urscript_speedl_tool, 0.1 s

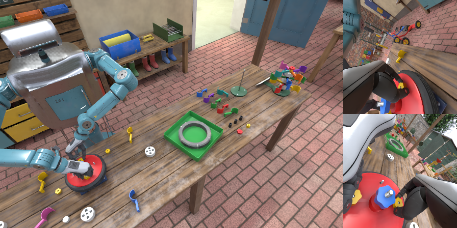R -445 843 411, -1 100 0, 100 1 8, 10, tips 6 27 123, 17 60 125, 7 45 63. L -507 841 497, 16 94 -30, 90 -1 43, 7, tips 20 -33 123, 16 -66 125, 7 -45 63. Base. Camera 946, -3 72 69, 100 4 0

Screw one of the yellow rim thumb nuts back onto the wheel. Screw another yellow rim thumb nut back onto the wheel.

speedl(in_tool([-0.002, 0.004, 0.000, 0.01, 0.02, 0.08]), a=5) # right
rq_move(255) # right
set_thumb([0.018, 0.001, 0.000]) # right
set_index([0.000, 0.015, 0.017]) # right
set_middle([0.000, 0.000, 0.000]) # right
speedl(in_tool([-0.006, 0.004, 0.000, -0.03, -0.02, 0.12]), a=5) # left
rq_move(255) # left
set_thumb([0.000, 0.000, 0.000]) # left
set_index([0.000, 0.000, 0.000]) # left
set_middle([0.000, 0.000, 0.000]) # left
set_base([0.000, 0.000, 0.00])
